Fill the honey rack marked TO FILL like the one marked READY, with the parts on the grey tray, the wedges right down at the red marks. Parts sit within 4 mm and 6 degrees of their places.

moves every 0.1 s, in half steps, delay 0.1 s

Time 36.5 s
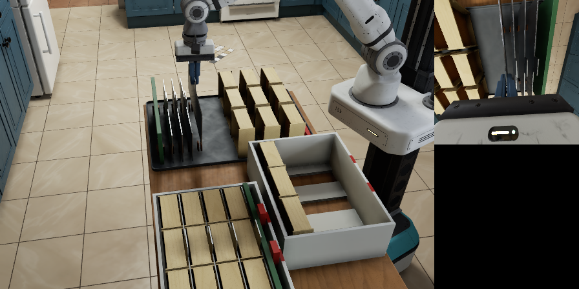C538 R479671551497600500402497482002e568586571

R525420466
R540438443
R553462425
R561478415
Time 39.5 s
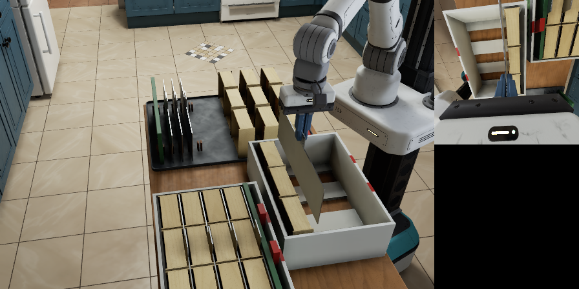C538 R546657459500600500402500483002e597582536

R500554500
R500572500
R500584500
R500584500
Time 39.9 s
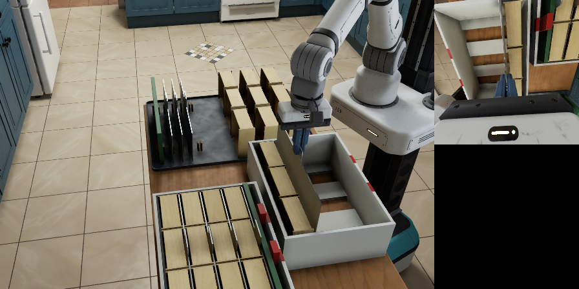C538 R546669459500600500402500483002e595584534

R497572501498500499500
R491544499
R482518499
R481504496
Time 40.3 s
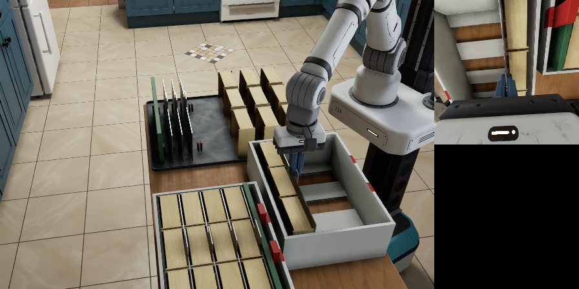C538 R545684459501600499401501483002e592588530

R483500497
R491498499501500498500
R497500501501500494500
R500500500502500492500
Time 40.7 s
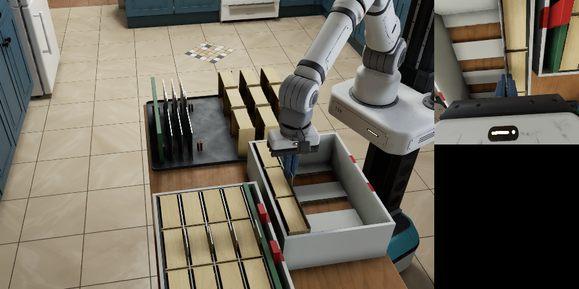C538 R542685458502600500402502482002e590590529

R502500501502500489500
R502506501
R502510501500500496511
R503508499501500498500
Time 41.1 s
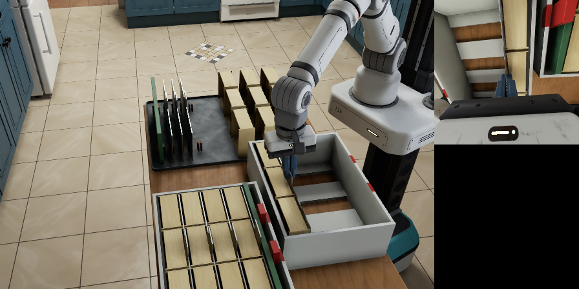C538 R542686458508600501402508482002e588592528

R500504500
hold
hold
hold
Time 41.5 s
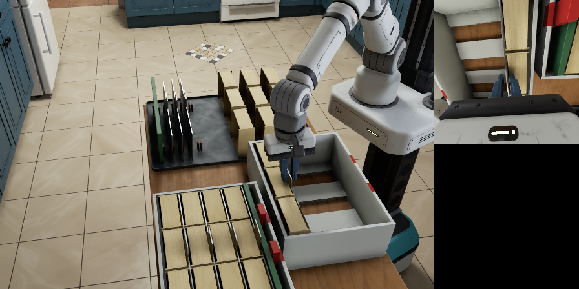C538 R542687458509600501402509482013e587592528

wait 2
R498488508500500500511
R493478519500500500540
R484478546499500502540
R474488573500500504540
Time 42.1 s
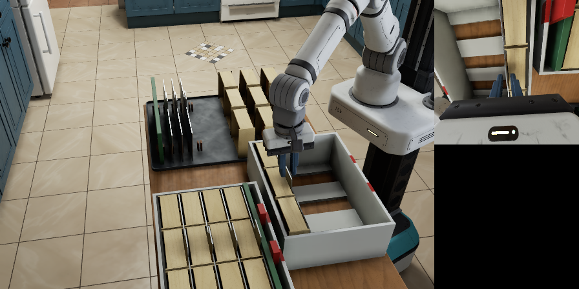C538 R541684461509600501402509482020e588591529

R466494589
R466498594501502503500
R465500595501500503500
R465500595500500504500
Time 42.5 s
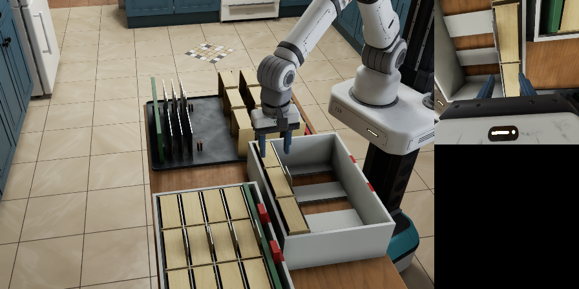C538 R533683480506600501402506483056e588584540

R465500595500500504500
R465500595
R466500594501500503500
R466500594501500505500
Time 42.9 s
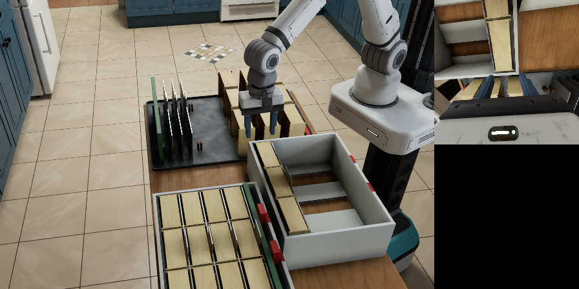C538 R525683501504600500402504483056e587579550

R466500594
R465500591501500503500
R471500573501500503500
R481500552501500503500
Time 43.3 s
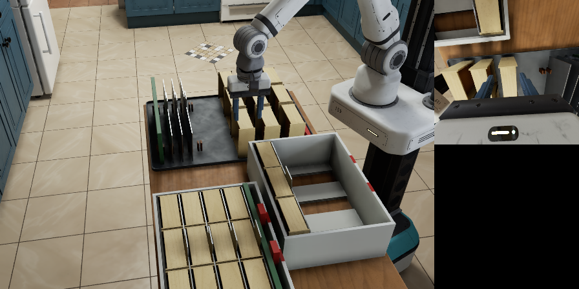C538 R518683521501600500402501482056e587576560

R490500529
R494500515
hold
hold
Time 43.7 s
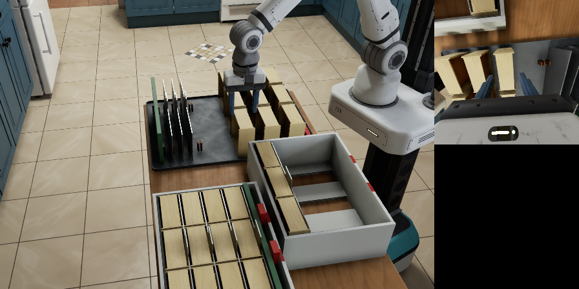C538 R515684526500600500402500483056e586576563

hold
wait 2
R502516501
R502534501
R502542501
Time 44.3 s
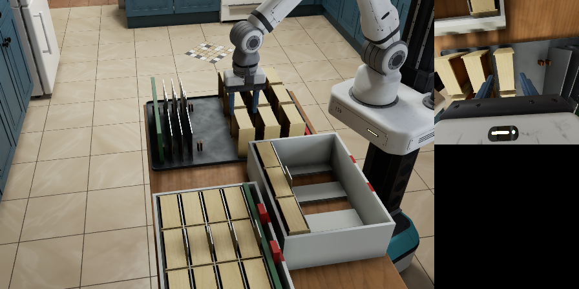C538 R516685526500600500402500483056e586576563

R502540501500500500477
R502526501
R502512501
R502504501
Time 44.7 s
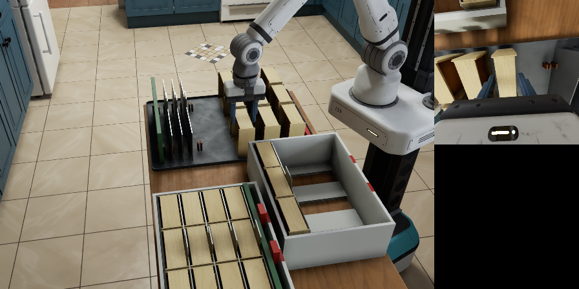C538 R516693527500600500402500483045e583578561

hold
hold
hold
hold
R500480500
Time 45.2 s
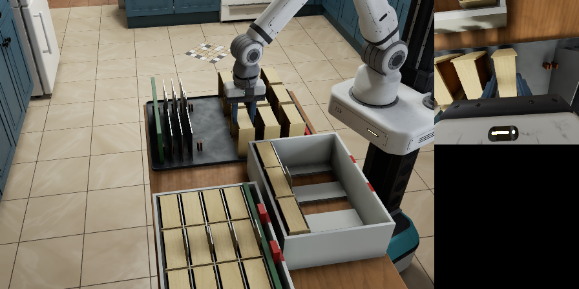C538 R516693527500600500402500482039e583578561

R500454500
R502422501
R502400501
R502394501
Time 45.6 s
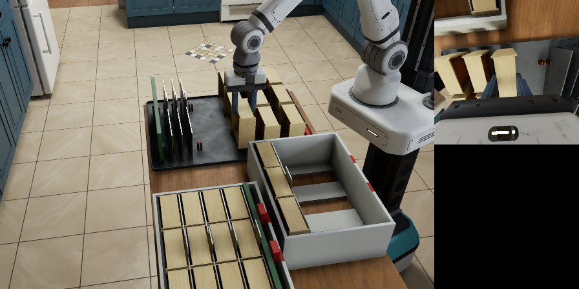C538 R516681527500600500402500483039e587575563

R502402497
R512426484
R526452464
R545476438
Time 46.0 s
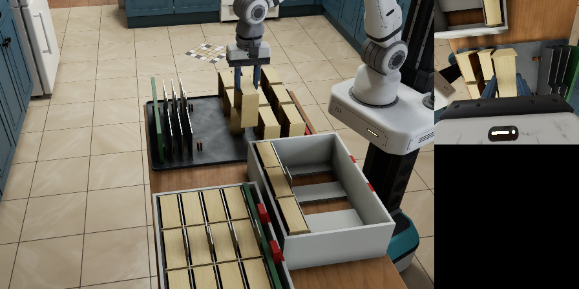C538 R518662524500600500402500482039e595571566

R559490419
R567498409
R567500409
R567500409
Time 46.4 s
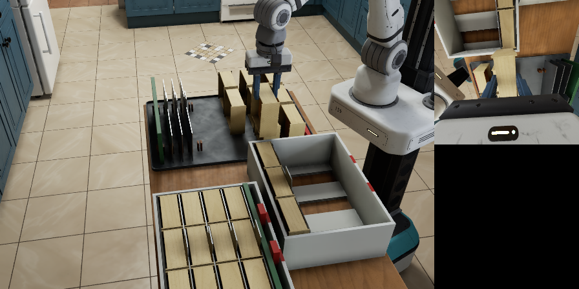C538 R531660507500600501402500482039e600570562

R565500413
R555500426
R543500442
R527500465
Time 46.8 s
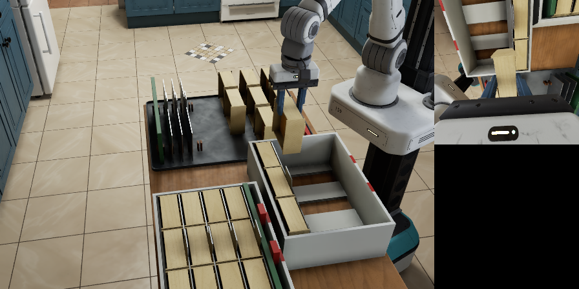C538 R544660490500600501402500482039e603571556

R512500484
R503498495
hold
hold
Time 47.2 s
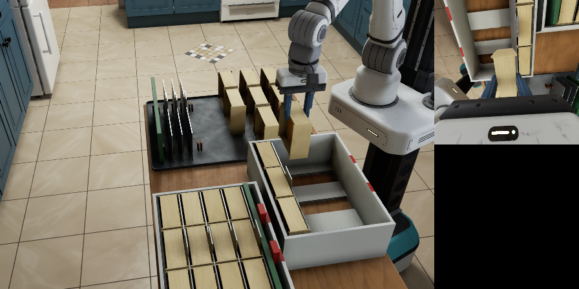C538 R547660486500600500402500483039e604571554

hold
hold
R500514500
R501532498
R499556497
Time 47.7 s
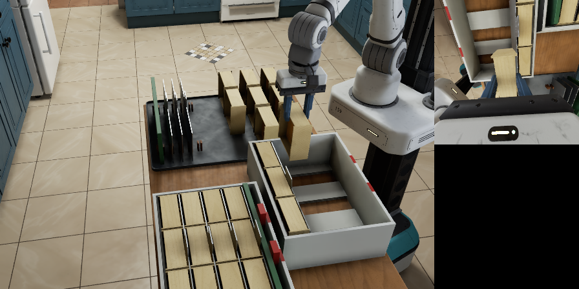C538 R547662486500600500402500482039e604572554

R501574498
R500588500
R499590502
R499578502
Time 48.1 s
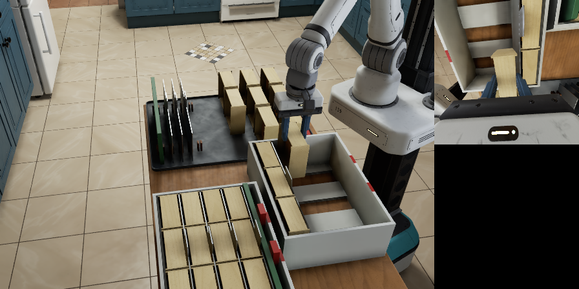C538 R547679486500600500402500482039e600574549

R501562503
R501540503
R501520503499500502510
R500508500499500502506
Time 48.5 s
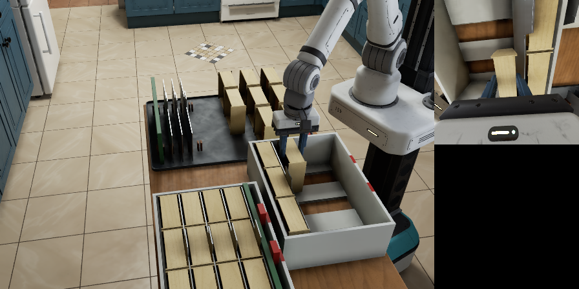C538 R547691486500600500402500483039e596578545

hold
hold
hold
hold
R500482500
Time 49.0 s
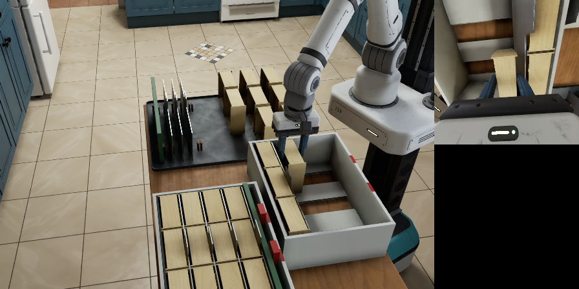C538 R547692486499600500402499483045e596578545

R498466503500500500511
R493460519
R483464537
R469476561
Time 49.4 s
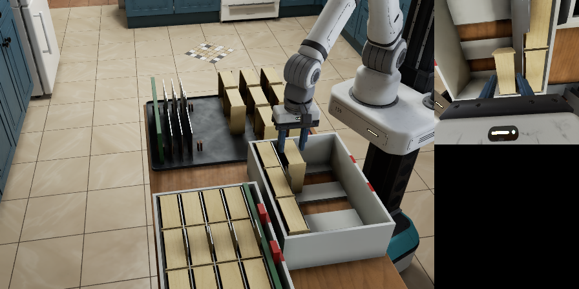C538 R546686488499600500402499482047e597576548

R460488581
R455498592
R454500594
R454502591
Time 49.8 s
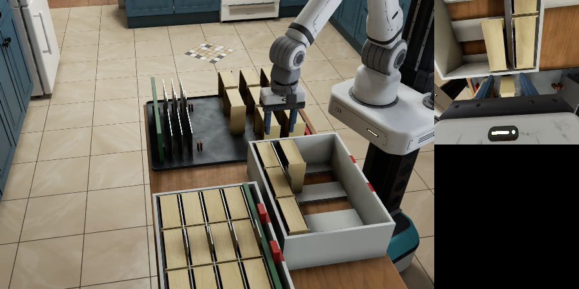C538 R538683504500600499402499482056e597573556

R454500591
R455500592
R455500592
R453502593
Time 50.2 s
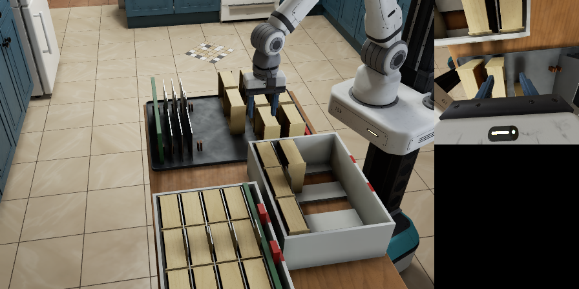C538 R528683524500600499402500482056e594572564

R453502593
R454500591
R456500588
R465500572503500499500
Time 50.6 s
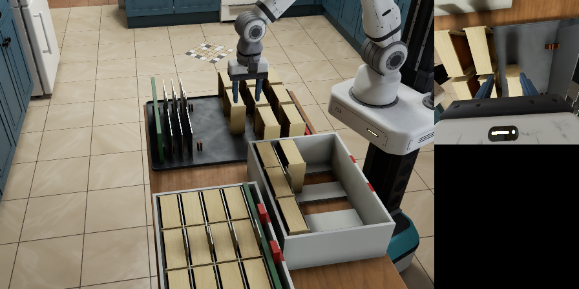C538 R517683543500600499402500482056e590572571

R476500553
R485500530
R492500514
R497500505
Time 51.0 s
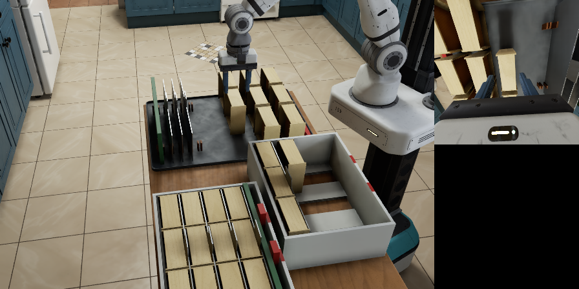C538 R511683556500600500402500482056e587573574

hold
hold
hold
hold
R500518500
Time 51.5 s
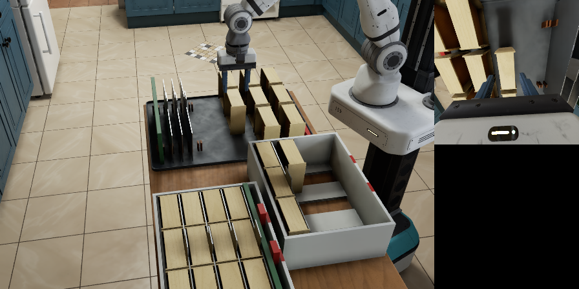C538 R511683556500600500402500482056e587573575

R500534500
R500542500
R497538501500500500477
R499526502
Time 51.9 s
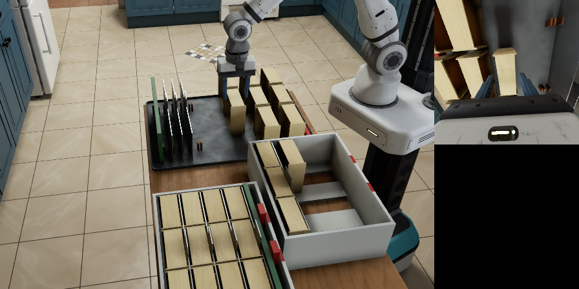C538 R511690556500600500402500482056e584575574

R500512500
hold
R500502500
hold
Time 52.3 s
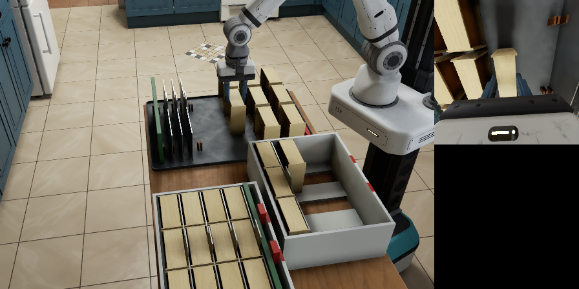C538 R510693556500600500402500482039e582576573

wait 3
R500482500
R500458500
R502426501
R502404501
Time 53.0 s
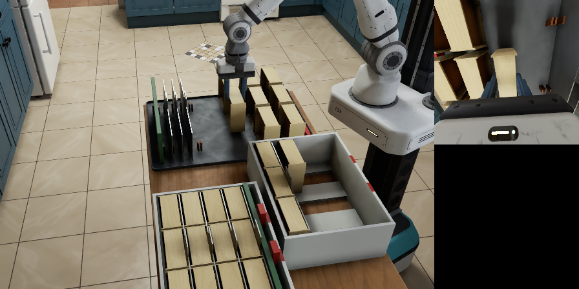C538 R510689556500600500402500482039e584575574

R503394495
R505396487
R515406467
R522418446
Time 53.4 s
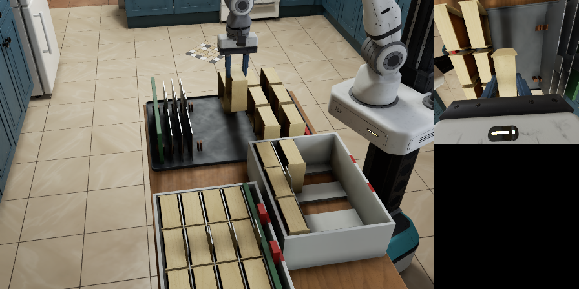C538 R511667555500600500402500483039e594570576

R531440423
R536462410
R539480405
R539490402
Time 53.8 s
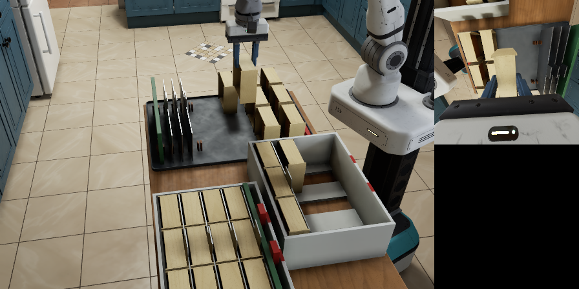C538 R518654540500600501402500482039e601568573

R540496400
R540500400
R541500401
R541500401
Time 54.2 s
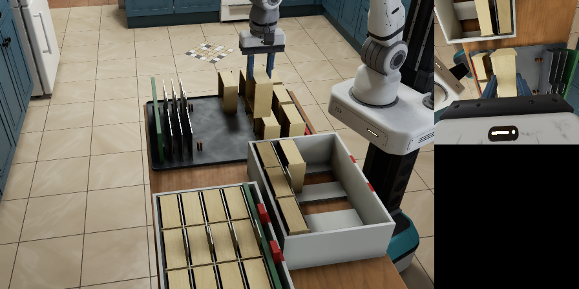C538 R526652518500600501402500482039e602569567

R539500402
R539500402
R540500400
R541500401
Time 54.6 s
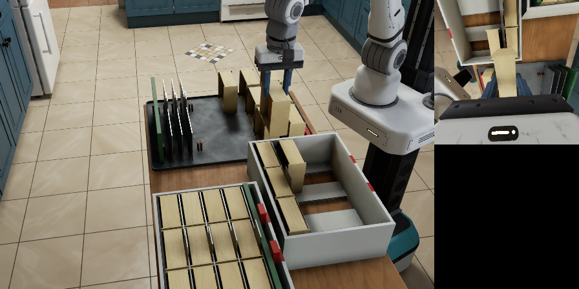C538 R536652497500600501402500482039e602571559

R541500401
R539500402
R539506402
R538516407
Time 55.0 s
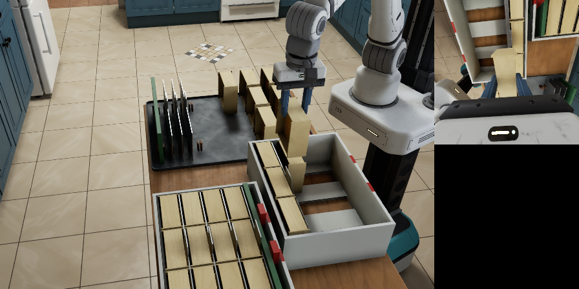C538 R545652476500600501402500482039e601575548

R530528429
R519534456
R507526481
R501514494
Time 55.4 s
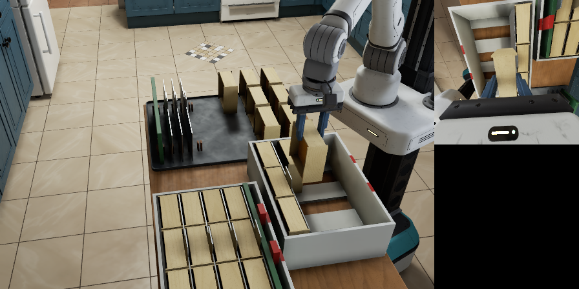C538 R551658460500600501402500482039e600580537

R500504500498502499500
hold
hold
hold
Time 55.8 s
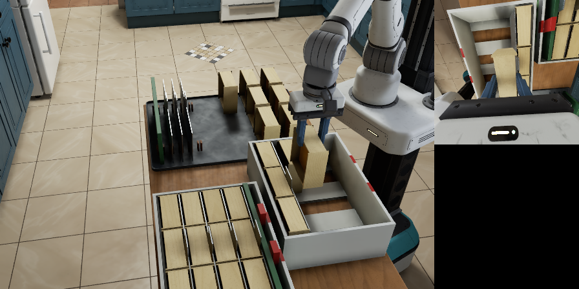C538 R552660459501600500401501483039e599581537

hold
R502514501
R501534503499498502500
R499556502
R499572502
